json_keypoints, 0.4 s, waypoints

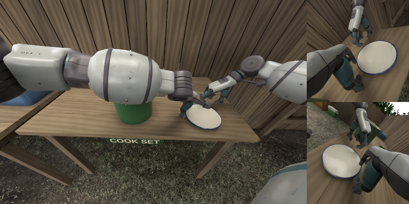R 511 -555 49, 5 7 -100, 50 86 9, 31, tips 24 23 136, 24 94 138, 9 54 93. L 523 -381 53, 7 -7 -100, -48 87 -9, 31, tips 24 -23 136, 24 -94 137, 9 -54 93. Base. Head -28 39. Camera 254 -40 438, 68 -36 -63, -47 -88 0
{"right": {"points": [505.0, -563.4, 168.3, 498.0, -576.8, 46.5, 523.5, -532.6, 51.0], "thumb": [23.7, 22.6, 136.0], "index": [23.9, 94.3, 137.7], "middle": [8.9, 54.2, 92.6]}, "left": {"points": [515.1, -373.1, 172.5, 510.7, -359.2, 50.7, 535.2, -403.7, 55.4], "thumb": [23.7, -22.5, 135.5], "index": [23.9, -94.0, 137.5], "middle": [8.6, -53.8, 92.5]}, "base": [0.0, 0.0, 0.000], "head": [-0.490, 0.684]}

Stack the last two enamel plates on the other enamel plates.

{"right": {"points": [505.3, -563.4, 167.8, 498.1, -576.9, 46.0, 523.8, -532.5, 50.5], "thumb": [23.9, 22.6, 136.3], "index": [23.9, 94.3, 137.8], "middle": [8.9, 54.2, 92.7]}, "left": {"points": [513.2, -372.8, 170.6, 508.1, -358.5, 48.9, 532.8, -402.7, 53.2], "thumb": [23.6, -22.3, 135.5], "middle": [8.6, -53.8, 92.6]}, "base": [0.1, 0.1, 0.000], "head": [-0.488, 0.684]}
